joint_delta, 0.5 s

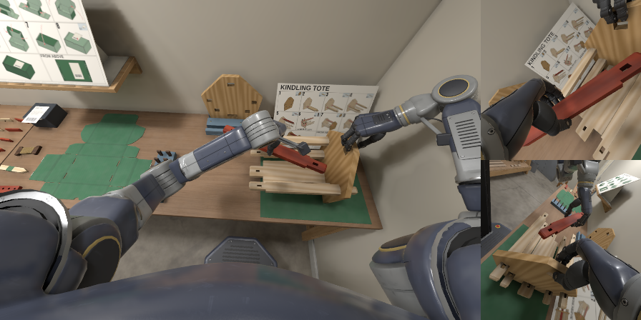R joints 69 67 -69 74 101 -99 -82, 446 -343 1128, 0 3 -100, 4 100 3, 12, tips 15 32 124, 25 59 125, 7 60 125, -10 42 56, -22 42 51. L joints 0 43 -59 98 14 -88 40, 450 -89 1099, 2 -1 -100, -90 43 -3, 36, tips 16 -19 124, 22 -69 126, 4 -69 126, -12 -69 122, -27 -65 110. Torso joints 760. Base. Head 4 60. Camera 99 4 1604, 50 3 -87, 6 -100 0

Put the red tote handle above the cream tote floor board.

R499496496494495502494489t504531487i496484494m498486492r500500500l501500500 L336565530388415400734485t499467490i499519495m500510497r500506498l500500500 T499 E499500
